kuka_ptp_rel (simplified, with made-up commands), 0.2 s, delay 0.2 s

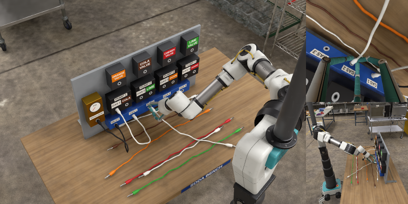R joints 73 41 -118 101 19 -58 16, 664 -191 67, 62 -10 -78, 14 99 -1, 12, tips 0 -19 198, 6 5 197, -8 7 198. Torso joints 469. Base. Camera -215 737 1492, 47 -50 -73, -73 -68 -1

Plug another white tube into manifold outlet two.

PTP_REL {A1 -4.09, A2 -2.37, A3 -0.95, A4 -4.23, A5 -9.92, A6 -6.24, A7 6.49}
GRIP(0.0)
SET_thumb({thumb_x 0.0, thumb_y 1.5, thumb_z 0.0})
SET_middle({middle_x 0.5, middle_y -1.2, middle_z -1.0})
